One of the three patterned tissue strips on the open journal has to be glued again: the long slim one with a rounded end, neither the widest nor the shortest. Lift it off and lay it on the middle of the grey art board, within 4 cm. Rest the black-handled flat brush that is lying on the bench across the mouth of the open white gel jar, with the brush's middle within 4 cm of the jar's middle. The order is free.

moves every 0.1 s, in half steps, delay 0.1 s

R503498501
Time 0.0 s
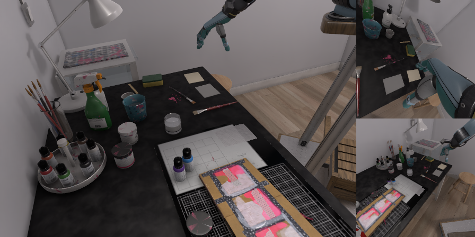C537 R528589487500600500411500546096t515488623i521606624m504606625r487607622l472604602e612468509

Rm500498500
Ri498500500m500481499r500489501l500498501
Ri496500500m500456485r500458494l502476507
Ri495500500m502445462r502437467l506446496
Rm502459456r503449447l507439468
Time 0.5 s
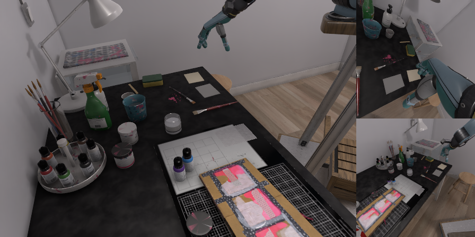C537 R528589487500600500411500546086t515488623i518605624m504573618r487578620l473589608e612468509

Ri498500500m502482469r502476456l505461455
Rl501489465
Rm500499493r500500496l500501483
Ri499500500r500501495
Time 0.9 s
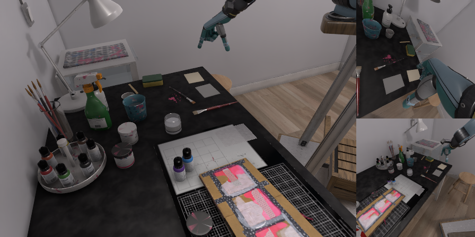C537 R528589487500600500411500546072t515488623i516605624m506544579r490539570l478539564e612468509

R485508496498496501500t500503501i500496501r500501496l501500497
R461522492498488501500t500507501i500493501
R433538487498472504500t500510501i500491501
R412550484498456504500t500511500i500490500
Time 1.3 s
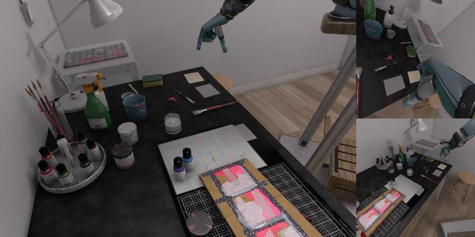C537 R525590487500600500410500543064t515493624i515599625m506543575r490540566l479539560e610469509

R403556481499442506500t500509499i500490496
R401556482499434506500t500509495i500490491
R408556482499430506500t500511488i500490487
R412558484499428506500t501512484i501491486
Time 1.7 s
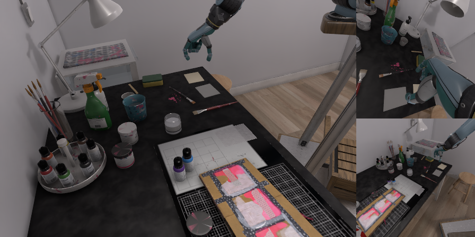C537 R510599484498600499401498515043t515506622i515585619m506543575r490540566l479539560e600477510

R419564484501426504500t501509487i501491491
R425572485501426504500t500508493i501491496
R433584487501426502500t500509497i501490499
R444596489503428498500t501510499
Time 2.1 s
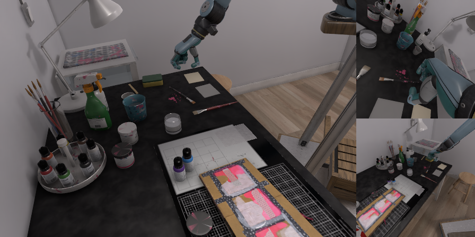C537 R498609481497600498403497477025t516518607i517573608m506543575r490540566l479539560e589488515

R459600494502438496500t501509500i500495500
R476596497504452495500t500503500i500499500
R490574499502470496500t500498499i501495498m500500498r500500498l500500499
R497544499502484499500t500495500i500498500m501500500r500500499l500500499
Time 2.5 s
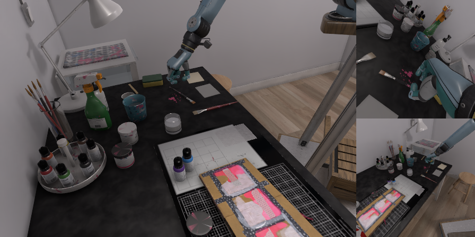C537 R492624480500600500414500448013t517527606i517567608m506543574r490540566l479539560e579503518

Rt501500500l501500500
R502504499t501503500i500500501m500500501r500500501l500500501
Rt500504500
Rt500503499i501496499l500500499
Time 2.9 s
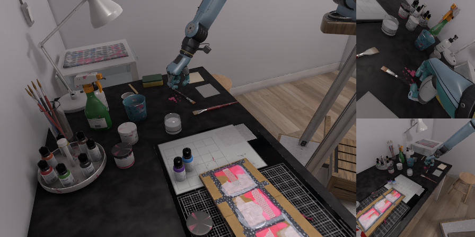C537 R491628480500600500417500444012t518527606i518565608m506543574r490540566l479539560e576508520

Rt500508497i501491496m500500497r500500497l500500498
Rt500501500i499500500m500501500r500501500l501500500
Ri499503501m500500501r500500501
R503494501t500497502l500500501
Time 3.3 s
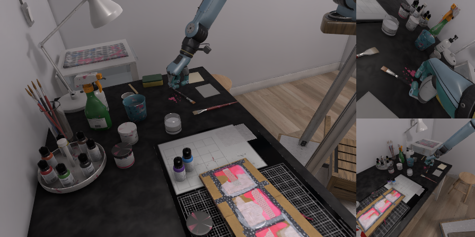C537 R491628480500600500417500444006t518531605i518561606m506544573r490540565l479539559e576509520

hold
hold
hold
R503500501
R504510499
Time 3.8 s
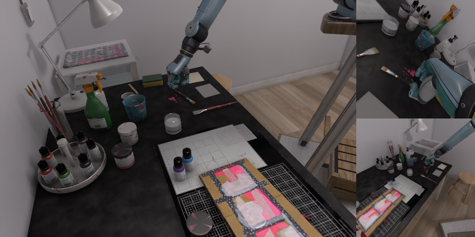C537 R491628480500600500417500444010t518529606i518564607m506543574r490540566l478539559e576508520

R506522498
R506534498
R506538498
R504540499498498501500
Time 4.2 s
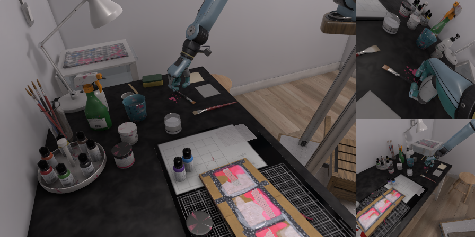C537 R492631480500600500417500444010t518529606i518564607m506543574r490540566l478539559e575510521

R504538499
R503532501
R502528499
R501522502
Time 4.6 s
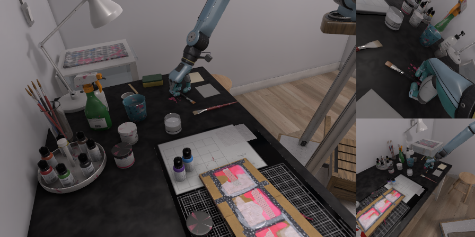C537 R492637480500600500417500444010t518529606i518564607m506543574r490540566l478539559e573516525

R502518499
hold
hold
Ri500501501
hold
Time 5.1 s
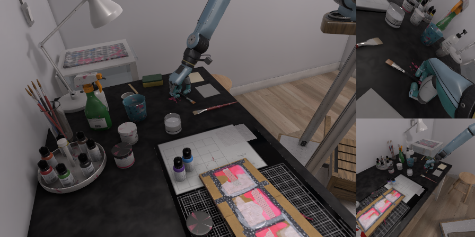C537 R492640480500600500417499444009t518529606i518564607m506543574r490540566l478539559e572518527

hold
Rt500503501i500498501
Rt500505501i500496501
hold
R503504501i500496501
Rt500502500i500496501
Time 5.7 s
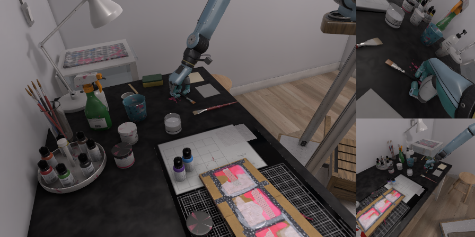C537 R492639480500600499417499444004t518533606i518561607m506543574r490540566l478539559e572518527

Ri501496501
Rt500502500i501495500
Rt500503500i500495500
Rt500499500i499500500
